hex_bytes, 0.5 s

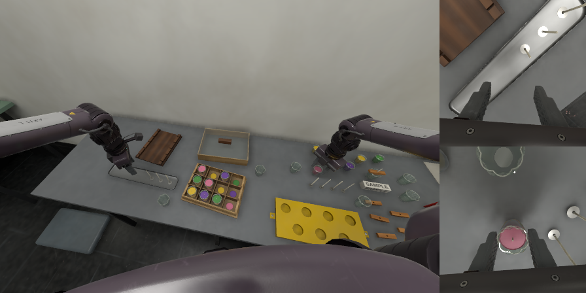R 472 661 385, 0 100 0, 46 0 -89, 40. L -382 597 359, 0 100 0, 45 0 -89, 58. Base. Head -9 52. Camera 1566, 0 79 62, 100 0 0

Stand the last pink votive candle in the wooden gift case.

6567CA3B6800800800AF780080080080080080079E800800800800800
